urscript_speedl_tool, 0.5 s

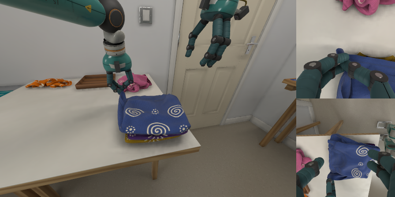R 146 48 336, -19 98 5, 21 9 -97, 79, tips 0 -48 146, 12 47 147, -12 47 147. L -105 178 389, -5 96 29, 98 -1 20, 0, tips 0 0 141, 12 -2 143, -12 -7 145. Base. Head -12 30. Camera 1069, 0 50 87, 100 0 0

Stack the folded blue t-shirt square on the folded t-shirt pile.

speedl(in_tool([0.000, 0.000, 0.000, 0.00, 0.00, 0.00]), a=5) # right
rq_move(95) # right
set_thumb([0.000, 0.000, 0.000]) # right
set_index([0.000, 0.000, 0.000]) # right
set_middle([0.000, 0.000, 0.000]) # right
speedl(in_tool([0.003, 0.041, 0.007, 0.41, 0.14, 0.06]), a=5) # left
rq_move(255) # left
set_thumb([0.000, 0.000, 0.000]) # left
set_index([0.000, 0.003, -0.001]) # left
set_middle([0.000, 0.000, 0.000]) # left
set_base([0.000, 0.000, 0.000])
set_head([0.00, 0.00])
